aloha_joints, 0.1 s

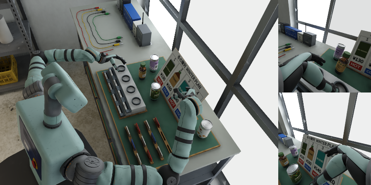R joints 76 53 -16 90 102 -89 81, 653 -154 245, 0 71 -71, 100 0 0, 81, tips 13 -10 103, 18 89 104, 3 90 105. L joints 40 79 -19 117 70 -53 119, 600 265 117, 36 -73 -58, -85 -51 11, 73, tips 13 3 104, 18 -82 105, 4 -82 105. Torso joints 132. Base. Camera 54 -563 1089, 41 48 -78, 80 -60 4
[0.705, 1.385, -0.323, 2.043, 1.214, -0.923, 2.086, 0.90, 0.013, 0.003, 0.104, 0.018, -0.082, 0.105, 0.004, -0.082, 0.105, 1.324, 0.918, -0.280, 1.565, 1.776, -1.550, 1.420, 1.00, 0.013, -0.010, 0.103, 0.018, 0.089, 0.104, 0.003, 0.090, 0.105, 0.132, 0.000, 0.000, 0.000]

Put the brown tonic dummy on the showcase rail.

[0.941, 1.268, -0.458, 1.891, 1.247, -1.055, 1.981, 0.91, 0.013, 0.004, 0.104, 0.018, -0.082, 0.105, 0.003, -0.082, 0.105, 1.322, 0.919, -0.279, 1.566, 1.777, -1.549, 1.419, 1.00, 0.013, -0.010, 0.103, 0.018, 0.089, 0.104, 0.003, 0.090, 0.105, 0.132, 0.000, 0.000, 0.000]
